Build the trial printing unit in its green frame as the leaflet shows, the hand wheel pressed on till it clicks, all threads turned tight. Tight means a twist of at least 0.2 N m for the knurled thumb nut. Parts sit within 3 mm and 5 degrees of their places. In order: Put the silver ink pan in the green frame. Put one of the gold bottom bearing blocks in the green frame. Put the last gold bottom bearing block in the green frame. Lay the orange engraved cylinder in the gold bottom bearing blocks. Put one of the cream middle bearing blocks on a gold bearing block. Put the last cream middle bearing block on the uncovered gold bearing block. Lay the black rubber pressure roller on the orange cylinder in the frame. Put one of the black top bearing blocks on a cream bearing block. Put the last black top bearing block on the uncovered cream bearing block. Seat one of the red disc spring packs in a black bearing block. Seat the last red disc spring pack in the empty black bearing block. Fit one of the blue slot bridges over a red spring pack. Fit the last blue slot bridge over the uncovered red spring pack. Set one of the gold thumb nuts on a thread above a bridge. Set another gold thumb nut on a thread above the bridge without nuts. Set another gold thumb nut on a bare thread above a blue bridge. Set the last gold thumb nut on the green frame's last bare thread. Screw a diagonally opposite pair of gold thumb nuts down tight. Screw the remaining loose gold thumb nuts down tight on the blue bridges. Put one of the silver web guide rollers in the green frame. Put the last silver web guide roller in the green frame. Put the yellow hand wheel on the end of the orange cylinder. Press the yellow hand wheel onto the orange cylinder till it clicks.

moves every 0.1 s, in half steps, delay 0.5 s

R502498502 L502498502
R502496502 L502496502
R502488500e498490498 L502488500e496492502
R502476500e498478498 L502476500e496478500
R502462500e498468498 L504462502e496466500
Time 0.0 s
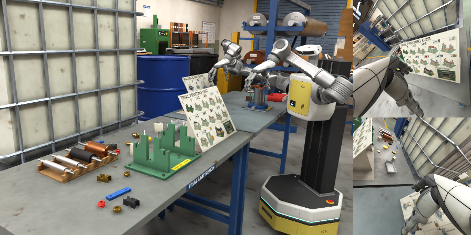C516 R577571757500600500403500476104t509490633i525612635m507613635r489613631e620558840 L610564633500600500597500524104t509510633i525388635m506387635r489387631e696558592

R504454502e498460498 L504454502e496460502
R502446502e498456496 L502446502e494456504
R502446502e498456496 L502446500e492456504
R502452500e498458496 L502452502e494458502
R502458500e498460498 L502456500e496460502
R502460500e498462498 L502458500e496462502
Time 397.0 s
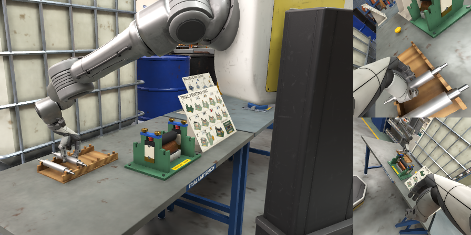C516 R629551572500600500401500515032t515526634i526574636m507575636r489543571e708506502 L395624530488598482447479418017t516466634i526433635m508432635r489456564e430532455

Lt502477492
L502496498500502500500t502478492i498512496
L504492496500508500500t502478492m499511495e500492510
L508484494500516500500t502477492
L518470489500528500500t502476491m499512495
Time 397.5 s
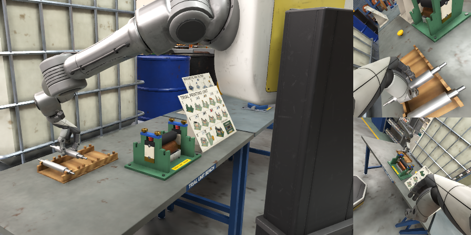C516 R629551572500600500401500515032t515526634i526574636m507574636r489543571e708506502 L395618530488598482447479418018t516466634i526433636m506433635r489454561e427529452

L535460481500540498500t502474491i498513496m500513495
L557448474500550498500t502474490i498514495
L575442468500556500500t502473490
L595438467500558500500t502474490
L607438467498556498500t502475491i497513496e481466467
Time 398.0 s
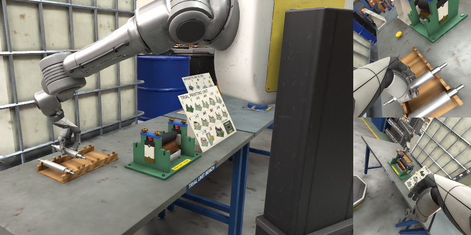C516 R629551572500600500401500515032t515526634i526574636m507575636r489543571e708506502 L395616530487598483443479421018t516467634i526433635m506433635r489453560e426528452

L617442472498554498500t502475491i497512496e485466481
L621444478498552498500t502476491m499512495
L622446488498550496500t502476492
L626450494498550496500t502476492
L628456502498550498500t502476492
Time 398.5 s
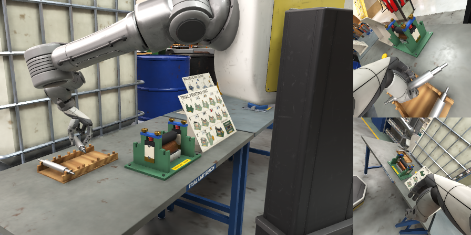C516 R629551572500600500401500515032t515526634i526574636m507574636r489543571e708506502 L411604524481598490415478452018t516467634i526434635m507433636r489453560e421522441

L630462510498550498500t502476492
L629466520498550498500t502476492
L629472526498550498500t502477492m499511495
L627480534500548498500t502477492i499512496e539514601
L623488542500544498500t502477492e549514608
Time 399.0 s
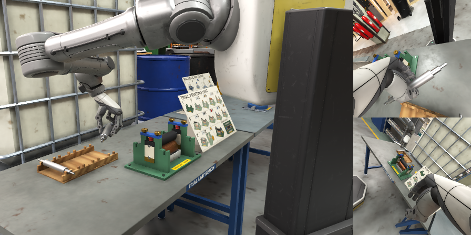C516 R629551572500600500401500515032t515526634i526574636m507575636r489543571e708506502 L441591520479598499402479495018t516467634i525433636m507433636r489453560e418515439

L618502550500534500500t502477492
L612518556500522500500t502476492
L602538557t502477492
L586556557500504498500t502477492
L565572546t502477492
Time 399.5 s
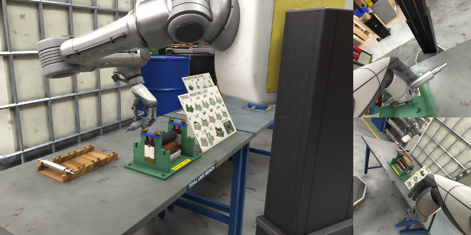C516 R629551572500600500401500515032t515526634i526574636m507575636r489543571e708506502 L474583526480598508410479538018t516467634i526433636m507433635r489453560e424518458

L543576533t502477492i497511496
L523570517t502477492
L510556504t502477492
L502536498t502476492i498512496
L496520498t502475491m499512495
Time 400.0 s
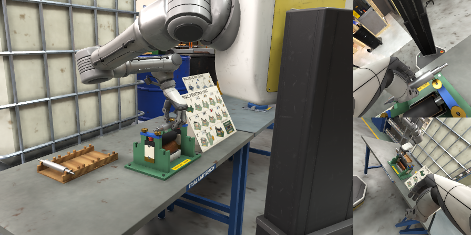C516 R629551572500600500401500515032t515526634i526574636m507575636r489543571e708506502 L501591540482598510418480554018t516467634i527434636m507433635r489453560e442526481

L498508498t502475491i498513496
Lt502475491
Lt502475491
Lt502475491
Lt502475491
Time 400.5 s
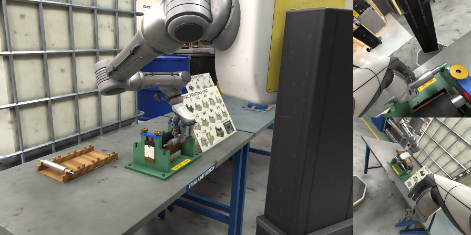C516 R629551572500600500401500515032t515526634i526574636m507575636r489543571e708506502 L508607545482598510418480554018t516467634i525433635m507433635r489453560e452535486

Lt502476491
L498498498t502476492i499512496m500511496
L496498498t502476492
Lt502476492
Lt502477492
Lt501478492
Lt501478492i498511496
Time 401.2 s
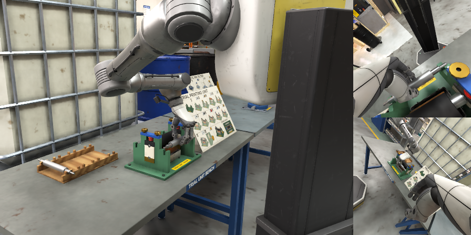C516 R629551572500600500401500515032t515526634i526574636m507574636r489543571e708506502 L508608545483598510418480554018t516467634i525433636m506433635r489453560e452536486

L500498496502498500500t501479493m499511496
L500500496504494500500t502478492
L500504496504494500500t502477492m499511495
L500506498t502477492
L500508498t502477492
L500508498t502476491i497512496
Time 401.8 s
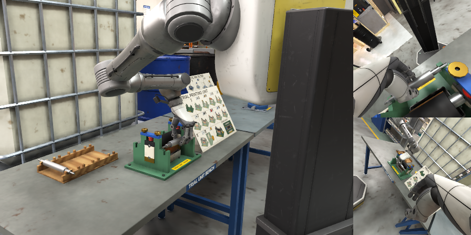C516 R629551572500600500401500515032t515526634i526574636m507575636r489543571e708506502 L508608545483598510418480554018t516467634i526434635m507433636r489453560e452536485

L500508496t502476491
L500506496t502475491m499512495
L498506496t502475491
L498506498t502474491i498513496
L500508498t502474491
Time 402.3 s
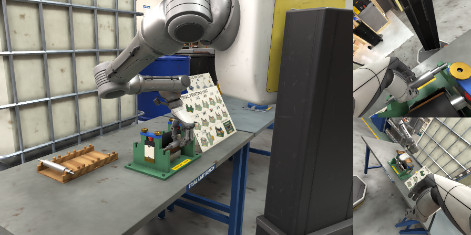C516 R629551572500600500401500515032t515526634i526574636m507574636r489543571e708506502 L508610545482598512417479551018t516467634i526434635m507433636r489453560e452537484

L500508498t502475491
L500508498t502475491
L498506498t502476491
Lt502477492i498512496
Lt502477492m499511495
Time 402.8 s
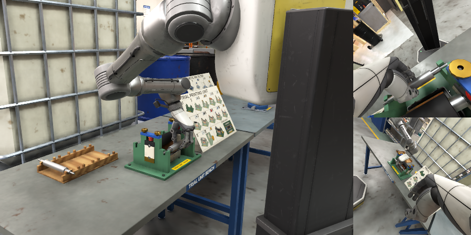C516 R629551572500600500401500515032t515526634i526574636m507575636r489543571e708506502 L508613545482598512417479551018t516467634i525433636m507433636r489453560e452538484

Lt502477492
Lt502477492
Lt502477492
L500498498t501488497i499506498m500506498
Lt500501500i500501500m500501500
Li500499500m500499500
hold
Lt500500499i500499500m500499500
Li500499500m500499500
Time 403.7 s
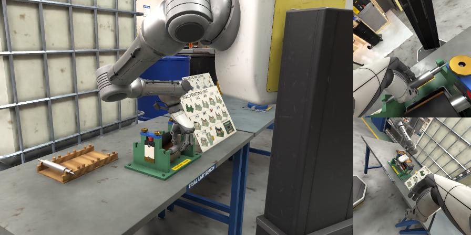C516 R629551572500600500401500515032t515526634i526574636m507575636r489543571e708506502 L508615545482598512417479551018t516467634i525433636m506433636r489453560e453539484

Lt499504500i500495500m500495500
Lt499506500i500493499m500493499r500502505
Li500495499m500495499r500501505
Lt500501501i500498500r500501506
L498494496t500499500r501501506
L498484496
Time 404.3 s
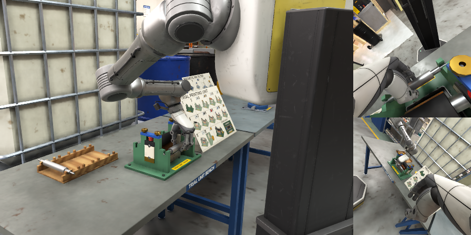C516 R629551572500600500401500515032t515526634i526574636m507574636r489543571e708506502 L508615546482598512417479551022t515469634i525431636m507431636r489453560e453539484

L500466498500500498500r501502504
L500446498r500501502
L500426498
L498406498e476452511
L498400498e476446513
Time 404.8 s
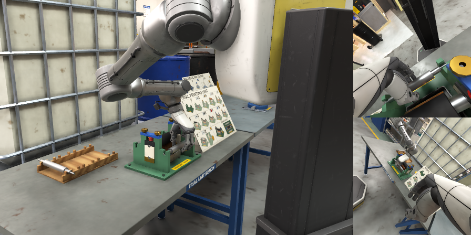C516 R629551572500600500401500515032t515526634i526574636m507574636r489543571e708506502 L508615545482598512417479551033t515474634i525425636m507425635r489455567e453539484

L498406496
L500424496
L500446498498498500500
L500468498
hold
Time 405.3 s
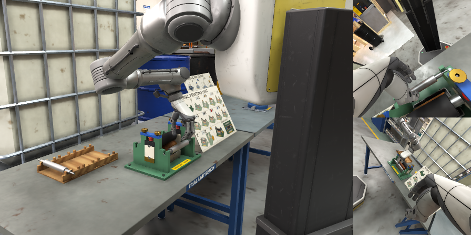C516 R629551572500600500401500515032t515526634i526574636m507574636r489543571e708506502 L508599546483598512416479551032t515473634i525426636m507425635r489456571e449532485

L498496498
hold
hold
B501499502
B504497508
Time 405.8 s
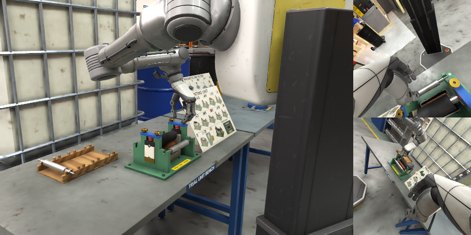C516 R629551572500600500401500515032t515526634i526574636m507575636r489543571e708506502 L508582545483598512416479550032t515473634i525426636m507425635r489456571e445523486

B509494517
B514491527
B520488536
B524485545
B529482553
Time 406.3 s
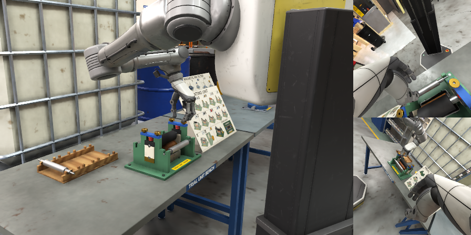C516 R629551572500600500401500515032t515526634i526574636m507574636r489543571e708506503 L508582545483598511416479550032t515473634i525426636m507425635r489456571e445523487

B533480561
B537478567
B539477573
B542475578
B544474582
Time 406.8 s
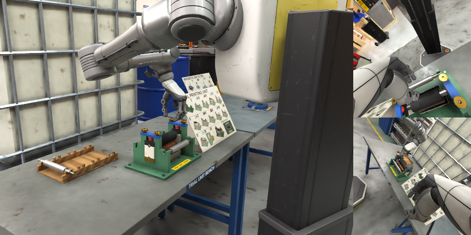C516 R615551587500600500400500505032t515526634i526574636m507574636r489543571e701506526 L497582548482598509411479541032t515473634i525426636m507425635r489456571e441523483

B546473585
B547473586
B548473586
B548473587
B546474585
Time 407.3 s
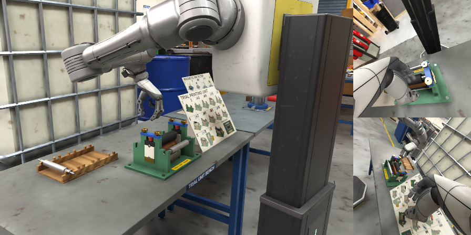C516 R576551614500600500402500480032t515526634i526574636m507574636r489543571e674506576 L471582548480598505404479518032t515473634i525426636m507425635r489456571e432523471

B545474582
B543475578
B540476573
B536478568
B533480561
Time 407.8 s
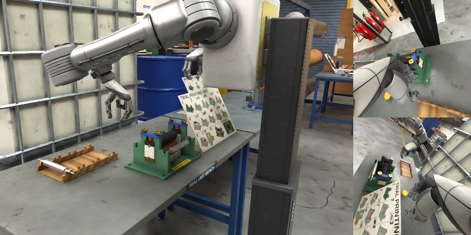C516 R520551635500600500413500452032t515526634i526574636m507574636r489543571e625505628 L440582540479598498403479488032t515473634i525426636m507425635r489456571e426523454

L504498496 B529483554
B525485546
B520488537
B514490528
B509494518
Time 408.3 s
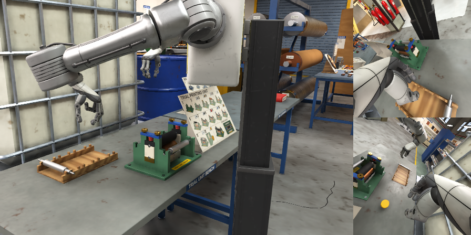C516 R466551637500600500429500430032t515526634i526574636m507575636r489543571e570506660 L415582525481598493410479463032t515473634i525426636m507425635r489456571e425523438

B505497509
hold
hold
hold
hold
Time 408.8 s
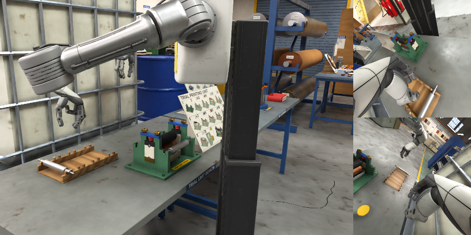C516 R436551632500600500441500420032t515526634i526574636m507575636r489543571e536506670 L403582513482598490416480449032t515473634i525426636m507425635r489456571e427523429

R492500494t500499500i500501500m500501500 L502486494504494498500
R483502483t499496500i500504500m500504500 L502470488508486496500
R465510465500498500500 L505452472514474492500
R448520446 L509440454518464489500
R430530432t500499500 L512438432523454485500
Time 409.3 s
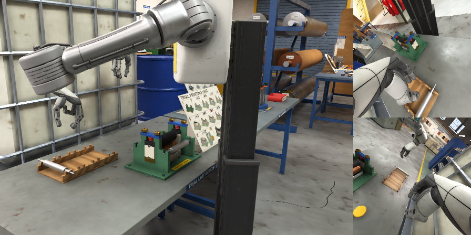C516 R434551631500600500442500419032t515526634i526574636m507575636r489543571e532506671 L403582511482598490417479448032t515473634i525426636m507425635r489456571e427523429

R423538419e394548489 L515444414523448483500
R423546409500498502500 L519452397521446483500
R425550404 L522460383519444485500
R433552402 L526470373516444487500
R437552398 L528474365512446488500e624458386
